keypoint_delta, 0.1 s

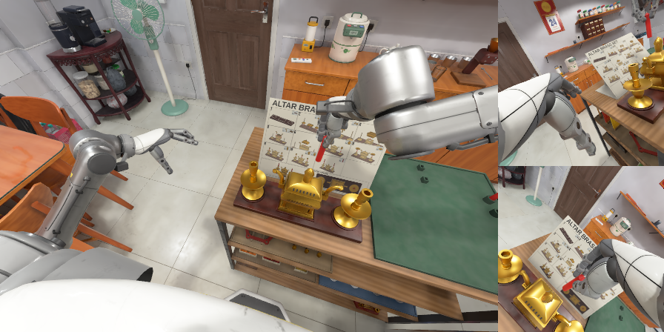R 195 345 369, 2 100 -1, 5 1 100, 7, tips 16 37 134, 25 59 135, 6 61 135, -11 47 60. L -219 475 428, 44 89 12, -55 37 -75, 104, tips 9 10 133, 25 -112 135, 6 -113 135, -11 -113 131. Base. Camera 652, 0 78 63, 100 0 0

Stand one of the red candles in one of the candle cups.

R444499506502501507498501493t496510497i499496498m500494497r500500500 L500500500500500500500500500 B500500500
